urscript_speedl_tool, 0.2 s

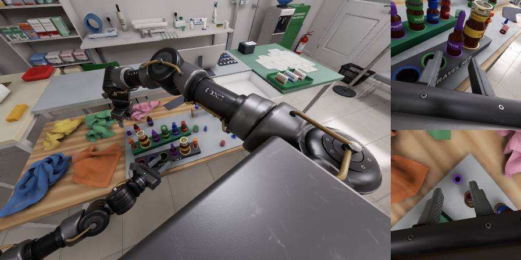R -381 514 473, -33 94 6, 18 0 98, 43. L -149 559 266, 49 31 81, 85 1 -52, 43. Base. Head -36 51. Camera 635, 0 78 63, 100 0 0

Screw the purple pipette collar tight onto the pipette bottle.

speedl(in_tool([-0.038, 0.001, 0.141, 0.00, 0.00, 0.00]), a=5) # right
rq_move(156) # right
speedl(in_tool([0.000, 0.000, 0.000, 0.00, 0.00, 0.00]), a=5) # left
rq_move(155) # left
set_base([0.000, 0.000, 0.00])
set_head([0.00, 0.00])
